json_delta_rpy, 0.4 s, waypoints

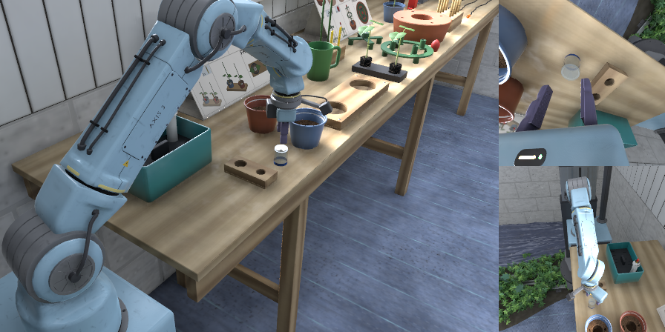R 641 -34 85, -1 1 -100, -77 -64 0, 47. Base. Camera -174 -524 626, 68 49 -55, 59 -81 1

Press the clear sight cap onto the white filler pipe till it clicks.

{"arm": {"position": {"x": -0.7, "y": 0.2, "z": -20.6}, "grip": 0.65}}
